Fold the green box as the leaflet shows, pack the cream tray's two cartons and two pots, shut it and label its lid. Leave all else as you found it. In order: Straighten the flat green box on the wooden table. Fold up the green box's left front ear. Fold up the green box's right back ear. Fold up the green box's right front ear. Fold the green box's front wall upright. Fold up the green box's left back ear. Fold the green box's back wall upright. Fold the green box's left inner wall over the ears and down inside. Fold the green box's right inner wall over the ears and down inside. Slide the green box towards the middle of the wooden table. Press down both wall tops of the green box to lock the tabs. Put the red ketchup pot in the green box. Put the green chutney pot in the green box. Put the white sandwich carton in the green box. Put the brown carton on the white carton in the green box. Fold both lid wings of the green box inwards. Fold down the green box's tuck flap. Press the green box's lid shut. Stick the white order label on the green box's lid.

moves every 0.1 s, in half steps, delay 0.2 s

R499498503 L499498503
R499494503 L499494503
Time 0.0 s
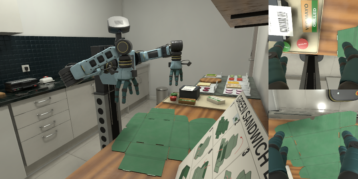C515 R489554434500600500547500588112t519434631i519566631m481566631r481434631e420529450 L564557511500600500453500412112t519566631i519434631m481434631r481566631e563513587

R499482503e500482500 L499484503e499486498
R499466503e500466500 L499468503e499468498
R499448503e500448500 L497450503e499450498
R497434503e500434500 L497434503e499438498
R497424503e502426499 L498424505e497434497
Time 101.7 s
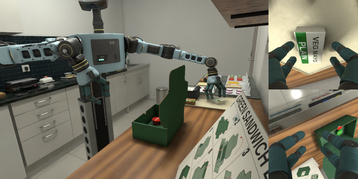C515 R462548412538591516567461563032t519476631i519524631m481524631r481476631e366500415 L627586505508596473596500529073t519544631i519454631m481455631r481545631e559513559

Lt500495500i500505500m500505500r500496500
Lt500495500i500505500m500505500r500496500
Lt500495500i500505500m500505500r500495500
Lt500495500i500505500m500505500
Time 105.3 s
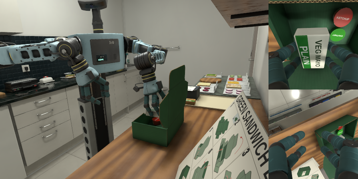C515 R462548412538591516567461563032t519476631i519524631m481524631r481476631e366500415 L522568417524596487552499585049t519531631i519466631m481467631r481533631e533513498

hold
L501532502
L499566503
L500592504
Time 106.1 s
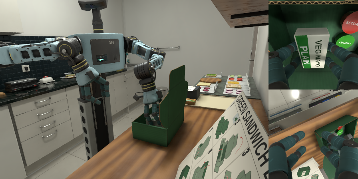C515 R462548412538591516567461563032t519476631i519524631m481524631r481476631e366500415 L522579416524596486551499586049t519531631i519466631m481467631r481533631e530518497

L500522504
hold
hold
hold
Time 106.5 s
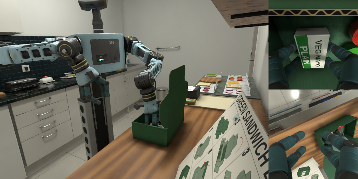C515 R462548412538591516567461563032t519476631i519524631m481524631r481476631e366500415 L522588416524596486551499586049t519531631i519466631m481467631r481533631e528522497

hold
L499496503t500496499i500506499m500507499r500494499
L499492503t500501500i500501500m500501500r500501500
L499482503t500502500i500498500m500498500r500502500
L501470502t500504500i500496500m500496500r500504500
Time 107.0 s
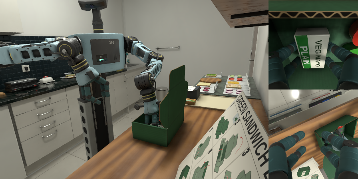C515 R462548412538591516567461563032t519476631i519524631m481524631r481476631e366500415 L522589417524596486552500586050t519532631i519465631m481467631r481533631e528522498

L502444504t500507500i500493500m500493500r500506500
L502420504t500507500r500506500e521462497
L502404504t500504500i500498500m500496500r500503500
L499404503m500499500
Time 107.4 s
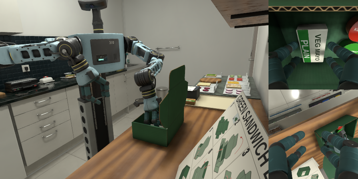C515 R462548412538591516567461563032t519476631i519524631m481524631r481476631e366500415 L521585416524596486552500586058t519536631i519462631m481463631r481537631e529521498

L499428503
hold
hold
hold
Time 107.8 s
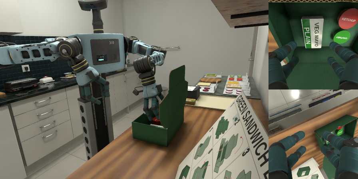C515 R462548412538591516567461563032t519476631i519524631m481524631r481476631e366500415 L521571416524596486552500586064t519540631i519459631m481460631r481540631e532515497

hold
hold
L524496549499480503500t500512500i500489500m500488500r500512500
L546494595498458505500t500524500i500477500m500476500r500523500
L566492635498440505500t500523500i500476500m500476500r500524500
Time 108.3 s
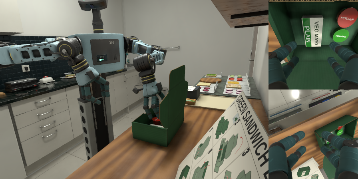C515 R462548412538591516567461563032t519476631i519524631m481524631r481476631e366500415 L522569416524596486551500586064t519540631i519459631m481460631r481540631e532514497

L576492652498432505500t500515500
L577494656499428507500e579516616
L577496656501426506500e570510620
L579500653501426506500m500499500r500501500
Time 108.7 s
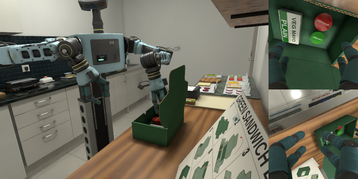C515 R462548412538591516567461563032t519476631i519524631m481524631r481476631e366500415 L529568432524597490529502596111t519564631i519437631m481437631r481563631e544517510

L580504653501424506500
L587510652501422508500
L592514650501422508500
L597518645501422508500
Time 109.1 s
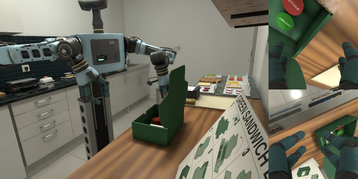C515 R462548412538591516567461563032t519476631i519524631m481524631r481476631e365500415 L543568459522597499485504599112t519566631i519434631m481434631r481566631e554518529

L601518641501420506500
L608520636501420506500
L612518630499420507500e498468615
L618516625499422507500
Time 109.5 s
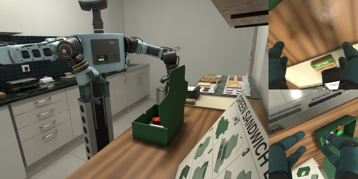C515 R462548412538591516567461563032t519476631i519524631m481524631r481476631e365500415 L558571481516598507445503584112t519566631i519434631m481434631r481566631e558518551

L616512615499426507500
L587506584500446504500
L550502548
hold
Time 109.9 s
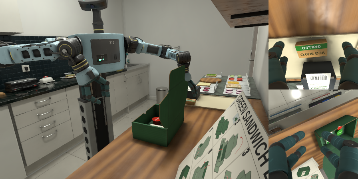C515 R462548412538591516567461563032t519476631i519524631m481524631r481476631e365500415 L576573500508599512416500554112t519566631i519434631m481434631r481566631e557514568

hold
hold
hold
hold
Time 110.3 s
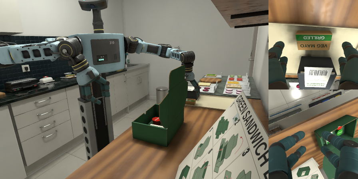C515 R462548412538591516567461563032t519476631i519524631m481524631r481476631e366500415 L580574504506599512411500547112t519566631i519434631m481434631r481566631e556512571

hold
hold
L497500499
hold
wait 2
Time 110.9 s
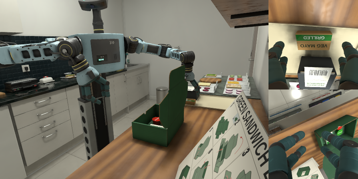C515 R462548412538591516567461563032t519476631i519524631m481524631r481476631e366500415 L580574504506599512412500547112t519566631i519434631m481434631r481566631e556512571

hold
L497508503
L498520505
L499538507
L501552508
L501560508
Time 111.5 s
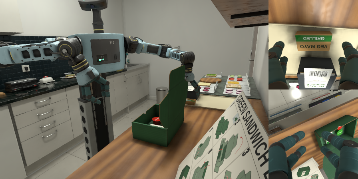C515 R462548412538591516567461563032t519476631i519524631m481524631r481476631e366500415 L580575504506599513412500547112t519566631i519434631m481434631r481566631e556512571

L502560510
L501550508
L501538508
L500522504
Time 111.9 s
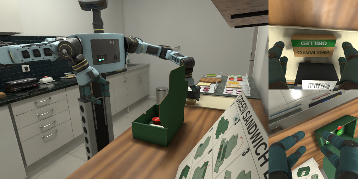C515 R462548412538591516567461563032t519476631i519524631m481524631r481476631e366500415 L580583505506599513412500547112t519566631i519434631m481434631r481566631e556515571

hold
hold
hold
hold
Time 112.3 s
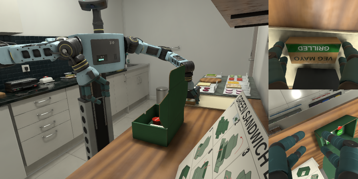C515 R462548412538591516567461563032t519476631i519524631m481524631r481476631e366500415 L580588506506599513412500547112t519566631i519434631m481434631r481566631e555516571

Lt500495500i500506500m500505500r500495500
hold
Lm500505500r500495500
Lt500496500i500505500m500505500r500496500
Lt500496500i500505500m500505500r500496500
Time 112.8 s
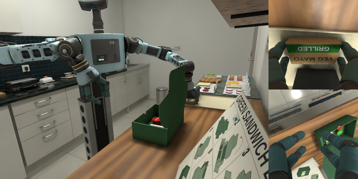C515 R462548412538591516567461563032t519476631i519524631m481524631r481476631e366500415 L580589506506599513412500547105t519561631i519439631m481439631r481561631e555516571

Lt500496500i500505500m500504500r500496500
Lt500496500i500505500m500504500r500496500
Lt500501500i500502500m500501500r500499500
Lt500497501i500507502m500506502r500494502
Lt500493501i500513502m500512502r500489502
Lt500490501i500515502m500514502r500485502
hold
Li500514502
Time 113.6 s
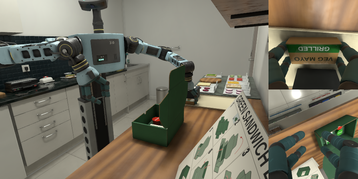C515 R462548412538591516567461563032t519476631i519524631m481524631r481476631e366500415 L580589506506599513412500547095t519556631i519445631m481445632r481556632e555516571

Lt500493502i500514502
Lm500512502r500488502
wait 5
L498492501
L497478499
L497458497
L495438493
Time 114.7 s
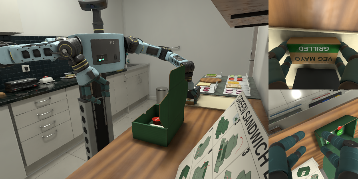C515 R462548412538591516567461563032t519476631i519524631m481524631r481476631e366500415 L580588506506599512412500547093t519555632i519446632m481446632r481555632e555516571

L476434476500512500500
L444442442500534500500
L414454409500556500500e512510438
L396462388500570500500e513516416
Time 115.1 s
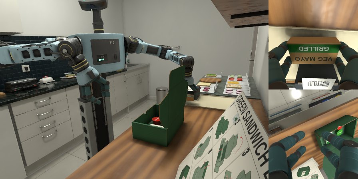C515 R462548412538591516567461563032t519476631i519524631m481524631r481476631e366500415 L579580504507599512413500549093t519555632i519446632m481446632r481555632e556514571

L392462379500576500500
L391462376500578500500
L394462374500578500500
L400464372500578500500
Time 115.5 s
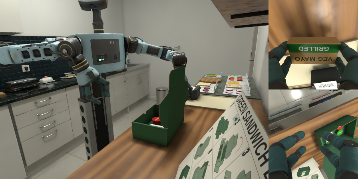C515 R462548412538591516567461563032t519476631i519524631m481524631r481476631e366500415 L564574486511599509436500577093t519555632i519446632m481446632r481555632e558516560

L406470366500578500500
L408476361498578501500
L414484359498578501500
L417490355498576501500e450486367
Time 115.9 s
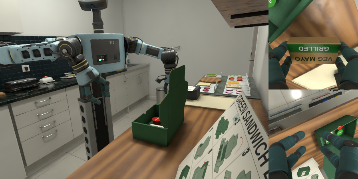C515 R462548412538591516567461563032t519476631i519524631m481524631r481476631e366500415 L549568465514599505473499596093t519555632i519446632m481446632r481555632e557519541

L418494355498574501500e440480369
L420500354498572501500
L420502354497570499500
L419504356496568500500
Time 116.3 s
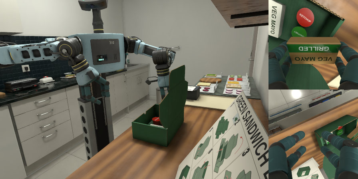C515 R462548412538591516567461563032t519476631i519524631m481524631r481476631e366500415 L536567442514599499514499599093t519555632i519446632m481446632r481555632e550517519

L432502381496556500500
L454502424496536500500
L478500466
hold
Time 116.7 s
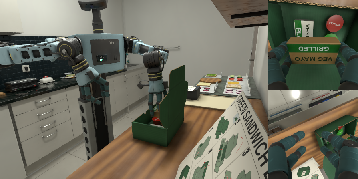C515 R462548412538591516567461563032t519476631i519524631m481524631r481476631e366500415 L524568420512599495547499588093t519555632i519446632m481446632r481555632e536514500

hold
hold
hold
hold
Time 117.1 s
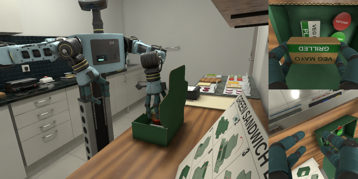C515 R462548412538591516567461563032t519476631i519524631m481524631r481476631e366500415 L522568418512599493551500586093t519555632i519446632m481446632r481555632e532513497

L501536502
L501570502
L502588504
L499578503
